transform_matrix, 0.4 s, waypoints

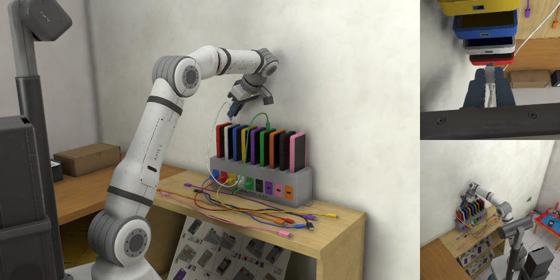R 573 337 264, -14 62 -77, -95 -31 -8, 12. Camera -184 -921 532, 45 86 -24, 88 -47 -4
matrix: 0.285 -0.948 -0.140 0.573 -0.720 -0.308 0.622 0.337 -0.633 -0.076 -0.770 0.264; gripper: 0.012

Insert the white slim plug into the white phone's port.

matrix: 0.291 -0.946 -0.146 0.575 -0.717 -0.316 0.621 0.334 -0.633 -0.076 -0.770 0.257; gripper: 0.000
